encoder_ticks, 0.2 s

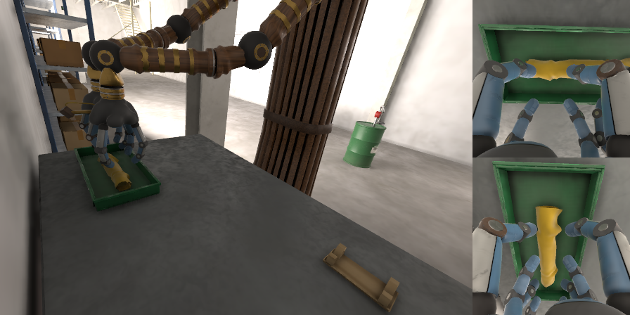R joints 17 48 -77 54 47 -75 -106, 753 -92 893, 1 0 -100, -80 60 -1, 72, tips 0 -46 179, 45 0 179, 0 45 179, -44 0 179. L joints -22 32 9 55 -5 -86 157, 737 42 895, 1 0 -100, 80 -60 1, 76, tips 0 48 179, 48 0 179, 0 -48 179, -48 0 179. Torso joints 629. Base. Camera 796 734 1199, -55 -73 -40, -83 55 11
2247,2590,1175,2666,2587,1200,844,72,0,-46,179,45,0,179,0,45,179,-44,0,179,1799,2407,2154,2679,1992,1069,3836,76,0,48,179,48,0,179,0,-48,179,-48,0,179,629,0,0,2048

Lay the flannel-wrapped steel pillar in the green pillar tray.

2316,2578,1158,2797,2567,1123,882,76,0,-47,179,47,0,179,0,47,179,-47,0,179,1781,2367,2156,2800,1997,983,3843,76,0,48,179,48,0,178,1,-48,178,-47,0,179,628,0,0,2048
